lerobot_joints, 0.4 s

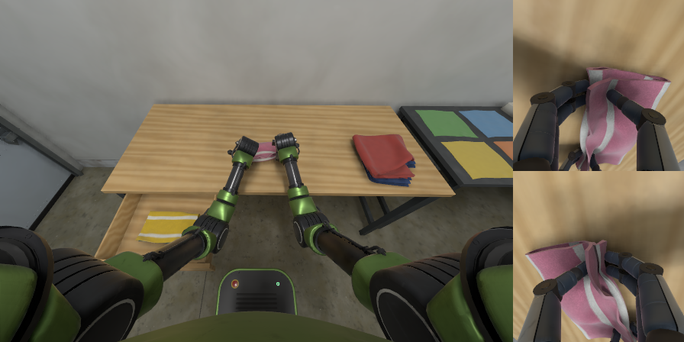R joints -11 26 82 -13 -59 -162, 718 -121 821, 18 0 -98, -98 8 -18, 17, tips 0 -17 144, 12 17 146, -12 17 146. L joints -20 25 83 -27 -66 -143, 688 55 822, 18 0 -98, 95 25 17, 24, tips 0 20 145, 12 -21 146, -12 -21 146. Torso joints 538. Base. Head 0 54. Camera 107 0 1534, 58 0 -81, 0 -100 0
{"right_j1.pos": -11.3, "right_j2.pos": 26.2, "right_j3.pos": 81.7, "right_j4.pos": -13.4, "right_j5.pos": -59.2, "right_j6.pos": -162.1, "right_grip.pos": 13, "right_thumb_x.pos": 0.0, "right_thumb_y.pos": -16.6, "right_thumb_z.pos": 143.7, "right_index_x.pos": 11.5, "right_index_y.pos": 16.7, "right_index_z.pos": 145.5, "right_middle_x.pos": -11.5, "right_middle_y.pos": 17.4, "right_middle_z.pos": 145.7, "left_j1.pos": -20.2, "left_j2.pos": 25.4, "left_j3.pos": 83.2, "left_j4.pos": -26.7, "left_j5.pos": -65.8, "left_j6.pos": -142.8, "left_grip.pos": 19, "left_thumb_x.pos": 0.0, "left_thumb_y.pos": 20.2, "left_thumb_z.pos": 144.6, "left_index_x.pos": 11.5, "left_index_y.pos": -20.7, "left_index_z.pos": 146.0, "left_middle_x.pos": -11.5, "left_middle_y.pos": -21.1, "left_middle_z.pos": 145.8, "t1.pos": 538.4, "forward.pos": 0.0, "left.pos": 0.0, "turn_left.pos": 0.0, "pan.pos": 0.1, "tilt.pos": 54.4}

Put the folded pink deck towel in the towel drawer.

{"right_j1.pos": -11.3, "right_j2.pos": 25.5, "right_j3.pos": 82.0, "right_j4.pos": -14.2, "right_j5.pos": -56.6, "right_j6.pos": -161.5, "right_grip.pos": 20, "right_thumb_x.pos": 0.0, "right_thumb_y.pos": -22.5, "right_thumb_z.pos": 145.6, "right_index_x.pos": 11.5, "right_index_y.pos": 21.4, "right_index_z.pos": 146.4, "right_middle_x.pos": -11.5, "right_middle_y.pos": 21.3, "right_middle_z.pos": 146.6, "left_j1.pos": -20.2, "left_j2.pos": 24.6, "left_j3.pos": 83.6, "left_j4.pos": -28.0, "left_j5.pos": -63.2, "left_j6.pos": -141.8, "left_grip.pos": 21, "left_thumb_x.pos": 0.0, "left_thumb_y.pos": 22.0, "left_thumb_z.pos": 145.3, "left_index_x.pos": 11.5, "left_index_y.pos": -21.6, "left_index_z.pos": 146.1, "left_middle_x.pos": -11.5, "left_middle_y.pos": -21.7, "left_middle_z.pos": 146.4, "t1.pos": 538.3, "forward.pos": 0.0, "left.pos": 0.1, "turn_left.pos": 0.0, "pan.pos": -0.1, "tilt.pos": 54.4}
